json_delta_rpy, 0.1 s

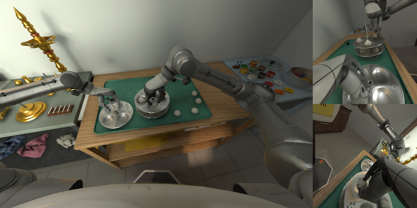R 469 19 136, 0 0 -100, -29 96 0, 15, tips 15 29 134, 17 71 135, 7 48 70, -11 46 62. L 487 255 56, -34 -23 -91, -55 84 -1, 22, tips 14 -24 134, 16 -78 135, 7 -47 80, -11 -44 71. Camera 132 4 535, 63 1 -77, 2 -100 0

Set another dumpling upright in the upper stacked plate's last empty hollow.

{"right": {"position": {"x": -0.3, "y": 0.3, "z": -0.3}, "grip": 0.00}, "left": {"grip": 0.22}}
